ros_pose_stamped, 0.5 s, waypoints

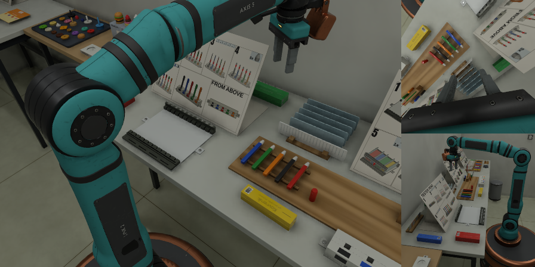R 607 86 282, -1 0 -100, 24 97 0, 53. Base. Camera 36 -436 734, 37 63 -68, 84 -54 -5
pose: {position: {x: 0.6069, y: 0.0859, z: 0.2817}, orientation: {x: -0.123, y: -0.992, z: 0.000, w: 0.003}}
gripper: {position: 0.0530}
base: {forward: 0.0000, left: 0.0000, turn_left: 0.000}

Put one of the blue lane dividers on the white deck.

pose: {position: {x: 0.6664, y: 0.0300, z: 0.1568}, orientation: {x: -0.436, y: -0.900, z: 0.000, w: -0.002}}
gripper: {position: 0.0162}
